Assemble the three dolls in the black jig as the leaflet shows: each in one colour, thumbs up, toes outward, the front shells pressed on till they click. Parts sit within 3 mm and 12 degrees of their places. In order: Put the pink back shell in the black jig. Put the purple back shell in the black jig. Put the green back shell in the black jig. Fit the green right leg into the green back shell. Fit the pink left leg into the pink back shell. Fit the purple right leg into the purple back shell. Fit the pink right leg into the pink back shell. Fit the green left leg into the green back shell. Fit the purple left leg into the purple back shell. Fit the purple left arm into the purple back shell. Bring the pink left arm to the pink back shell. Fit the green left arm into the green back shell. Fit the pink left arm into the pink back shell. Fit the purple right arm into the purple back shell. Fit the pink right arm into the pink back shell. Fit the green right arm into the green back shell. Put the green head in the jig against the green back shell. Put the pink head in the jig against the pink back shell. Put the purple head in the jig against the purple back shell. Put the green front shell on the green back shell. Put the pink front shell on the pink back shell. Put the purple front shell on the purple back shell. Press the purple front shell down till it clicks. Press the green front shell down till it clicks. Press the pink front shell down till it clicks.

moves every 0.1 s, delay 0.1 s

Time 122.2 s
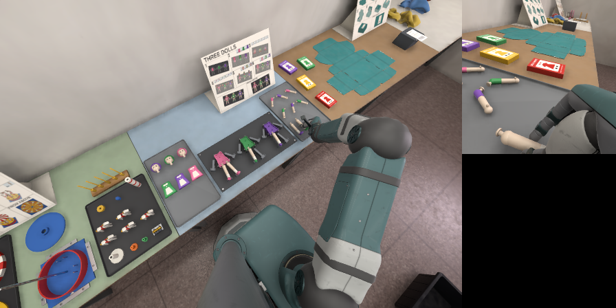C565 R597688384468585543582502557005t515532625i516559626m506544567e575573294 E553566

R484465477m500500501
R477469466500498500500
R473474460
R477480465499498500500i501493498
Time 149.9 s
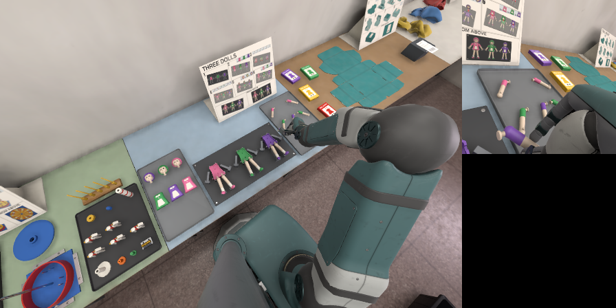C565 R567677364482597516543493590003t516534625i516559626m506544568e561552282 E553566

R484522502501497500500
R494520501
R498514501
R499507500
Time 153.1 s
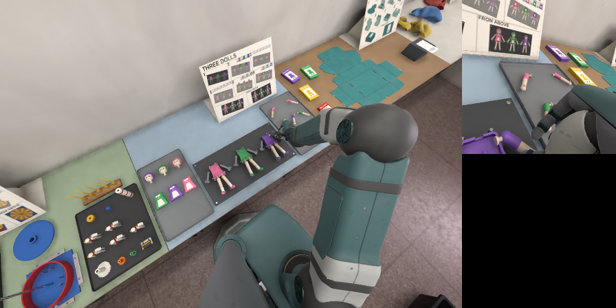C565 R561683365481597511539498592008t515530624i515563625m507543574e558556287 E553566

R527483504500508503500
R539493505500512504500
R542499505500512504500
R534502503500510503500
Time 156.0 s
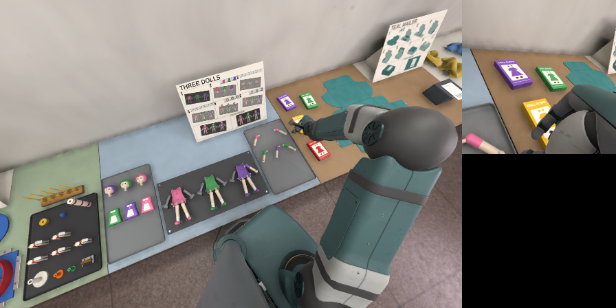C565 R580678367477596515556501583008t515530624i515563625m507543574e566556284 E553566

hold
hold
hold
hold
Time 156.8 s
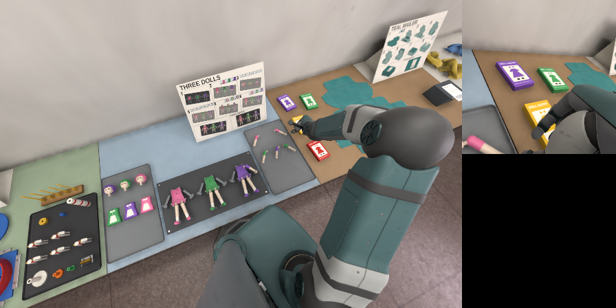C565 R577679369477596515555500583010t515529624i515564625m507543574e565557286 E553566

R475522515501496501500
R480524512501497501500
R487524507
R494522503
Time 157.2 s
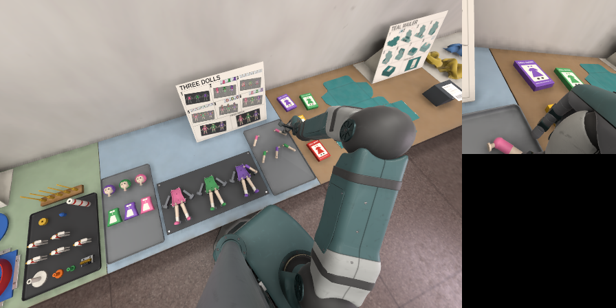C565 R570689374475596515552500585011t515528624i515565625m507543574e563565293 E553566

R498519501
R500514500
R500509500
hold
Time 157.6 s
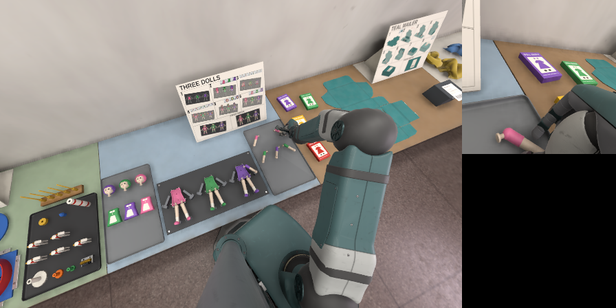C565 R569695374475596515552500585011t515528624i515565625m507543574e563570295 E553566

R500501500
hold
R500500499
Rt500505500i500496500
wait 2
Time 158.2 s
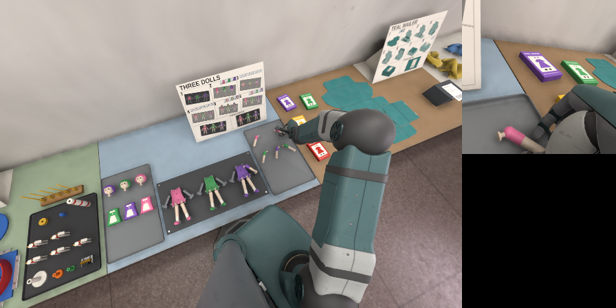C565 R569695374475595515552500585008t516530624i515563625m507543574e563570296 E553566

Rt499504500i500496500
Ri500496500
Rt500499500i500499500
Rt500503499i500497499m500500499
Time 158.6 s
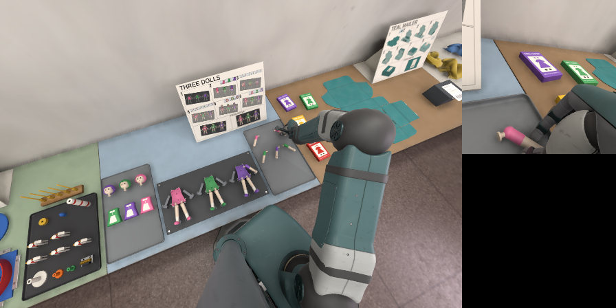C565 R569695374475595515552500585003t515533624i515560626m507543574e563570296 E553566

Rt501506498i501495498m500500497
hold
Rt501507498i501495498m500500497
Rm500500497
R500497500m500500497
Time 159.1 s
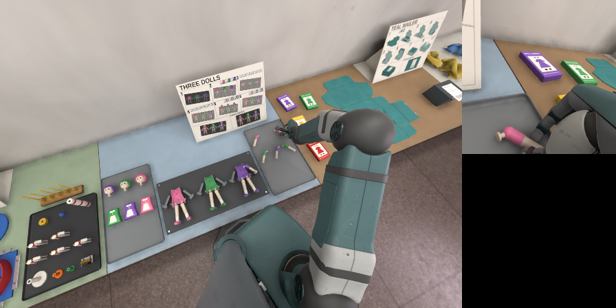C565 R569695374475595515552500585002t516534624i516559625m507543571e563570296 E553566

R500493500m500500497
R500484500
R499475500500499500500m500500497
R492468501500498499500
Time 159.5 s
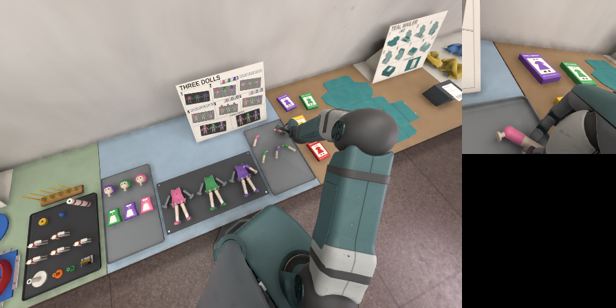C565 R569691374475595516552500585002t516534624i516560625m507544567e562566293 E553566

R484465503500496499500
R474465504501495499500m500501498
R468468505501493499500
R470476504501494500500
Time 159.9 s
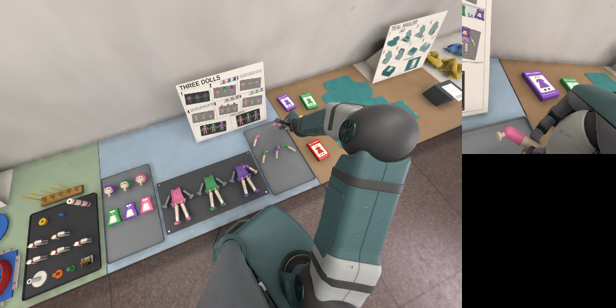C565 R562677375475596515547498588003t516534624i516560625m507544565e557557287 E553566

R478484503500496500500
R488492501500498500500
hold
hold
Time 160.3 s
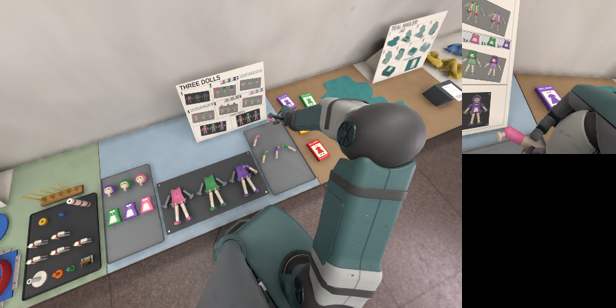C565 R554671376475596514542498591003t516534624i516560625m507545564e555554285 E553566

hold
hold
B496500499
B490500499
B482500498
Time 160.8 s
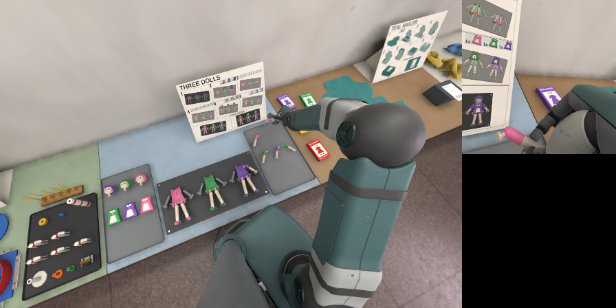C565 R554672376474596514542498591003t516534624i516560625m507545564e554555285 E553566

B474500497
B466500496
B460500496
B454500495
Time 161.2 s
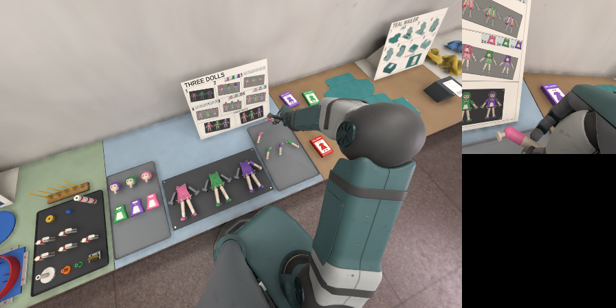C565 R554672376474596514542498591003t516534624i516560625m507545564e553555284 E553566

B447500494
B441500492
B436501492
B432501491
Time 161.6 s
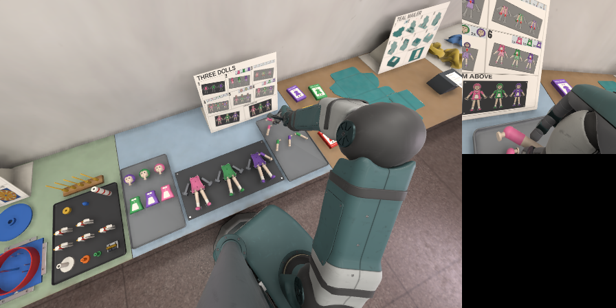C565 R554672376474596514542498591003t516534624i516560625m507545564e552555283 E553566

B429501492
B427500493
B425500492
B424501491
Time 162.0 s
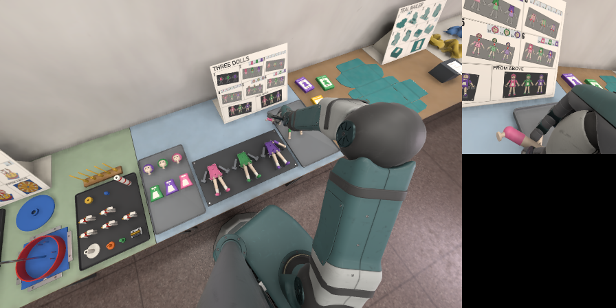C565 R554671376474596514542498591003t516534624i516560625m507545564e552555283 E553566

B423501489
B423501491
B424500492
B427500492
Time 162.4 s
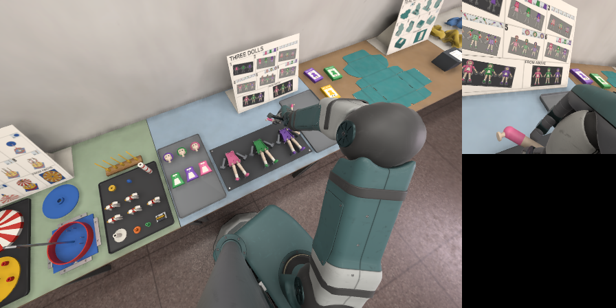C565 R554672376474596514542498591003t516534624i516560625m507545564e552555283 E553566

B431500492
B434501491
B438501492
B443500494
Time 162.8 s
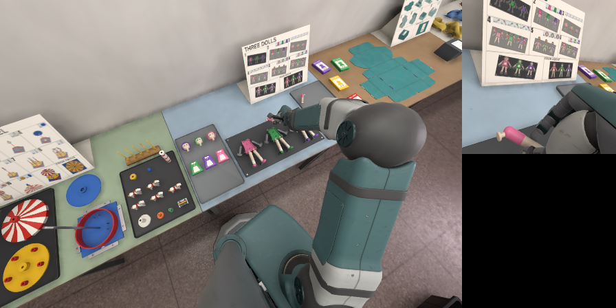C565 R554671376475596514542498591003t516534624i516560625m507545564e552555284 E553566

B449500496
B456500494
B462500494
B469500496
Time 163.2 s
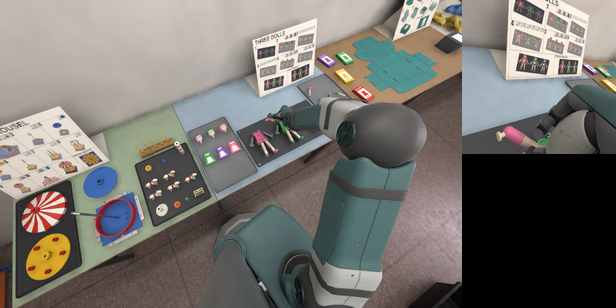C565 R554671376475596514542498591003t516534624i516560625m507545564e555555286 E553566

B477500497
B485500498
B492500499
hold
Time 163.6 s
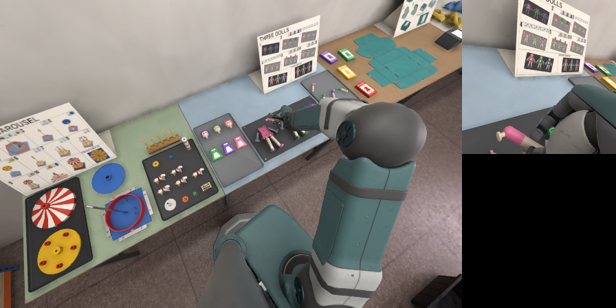C565 R554671376475596514542498591003t516534624i516560625m507545564e555555285 E553566

hold
hold
R503506501499501501500
R505512501497502501500
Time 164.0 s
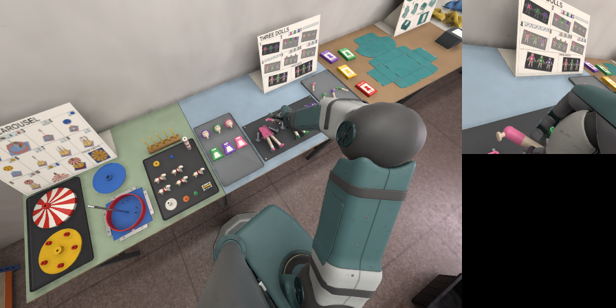C565 R554672376474596514542498591003t516534624i516560625m507545564e555555286 E553566

R508520502496503502500
R508524502497503502500
R506526501498502501500
R503522500
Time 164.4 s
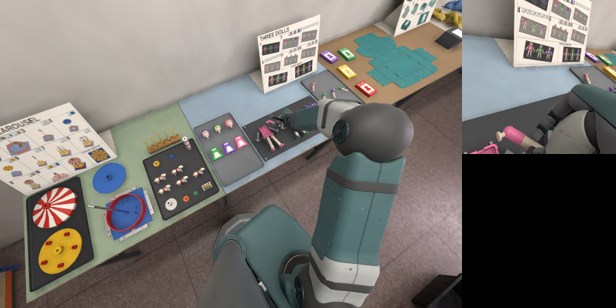C565 R557680377473596511546503589003t516534624i516560625m507545564e556561291 E553566

R501516500
R501510500
R501505500
hold
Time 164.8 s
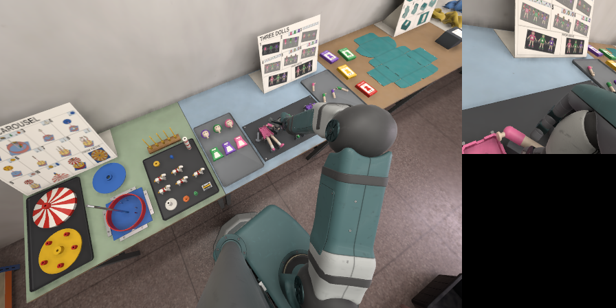C565 R557686377473596510546504589003t516534624i516560625m507545564e557565293 E553566

hold
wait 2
R500502499
R500503499
R500505499499501501500
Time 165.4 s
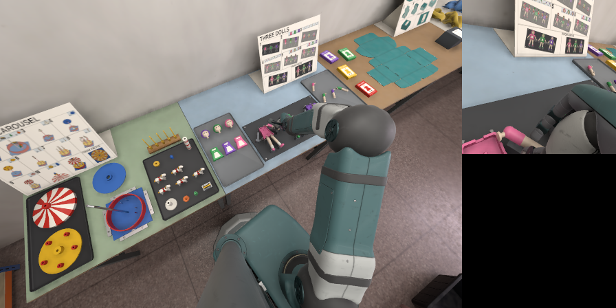C565 R557687377473596510546503589003t516534624i516560625m507545564e557565293 E553566

R500506500
R500506500
R500504500
hold
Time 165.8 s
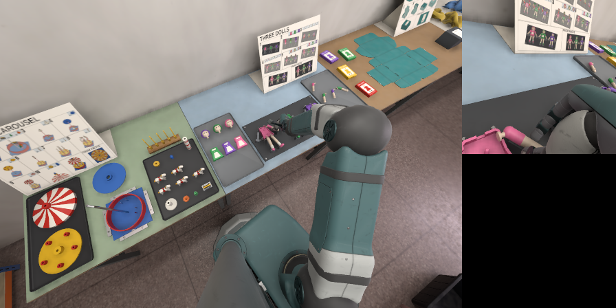C565 R557689377472596510547505588003t516534624i516560625m507545564e557566294 E553566

hold
Rt501504499i500496499
Rt500501500i500499500
Rt500499500i500501500
R500497499
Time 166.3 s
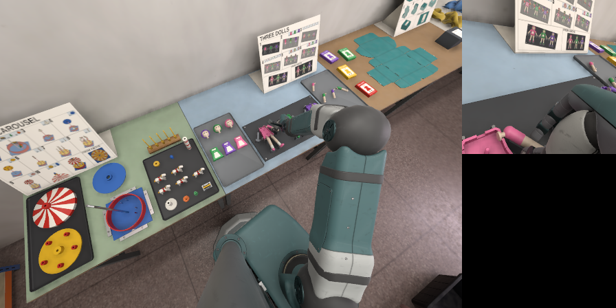C565 R557689377472596510547504588004t516534624i516560625m507545564e557566294 E553566

R500491499
R499480500t500501500i500499500
R496472503500499500500
R487473509500497499500
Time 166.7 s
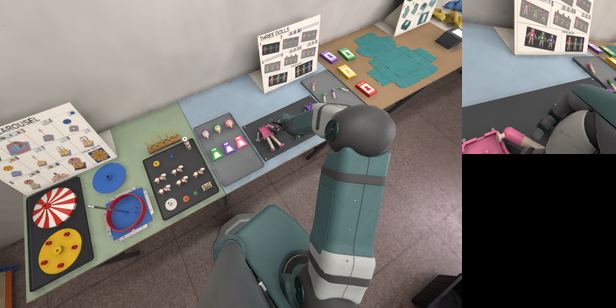C565 R557684377472596510547504588005t515533624i516561625m507545564e556562291 E553566

R475480515500494499500
R462491522501492499500t500502499i500498499
R454497525501491499500
R449501525501490499500
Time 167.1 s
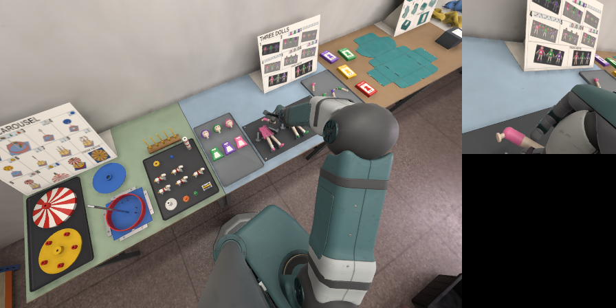C565 R546677383472596508539503592004t515533624i516560625m507545564e550563292 E553566

R446501524501490499500
R444501521501490500500
R443501520502490500500
R443501518502490500500t500502500
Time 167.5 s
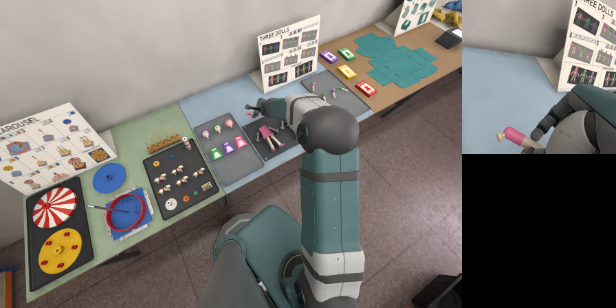C565 R524678393473596505525502597004t515533624i516560625m507545564e541570296 E553566

R444501515502491500500
R454500511501492500500i501498500
R467500507501494500500
R483500503
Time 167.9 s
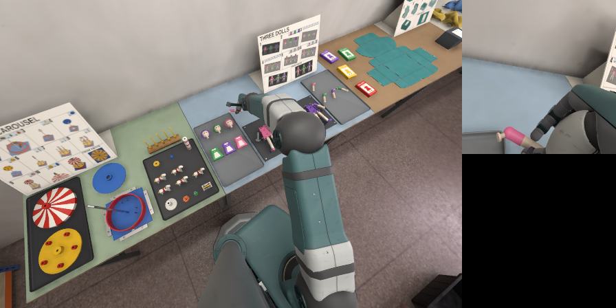C565 R504678398473596503513501599004t515534624i516560625m507545564e533577298 E553566

Rt500503499
hold
hold
Ri500497499
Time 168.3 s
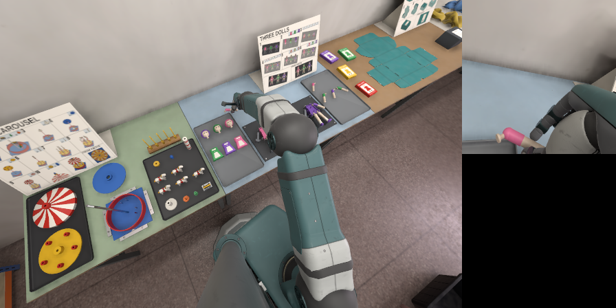C565 R501678399473596503512500599003t515534624i516561625m507545564e532577298 E553566

hold
hold
Rt501502499i500497499 B502500499
B504500498
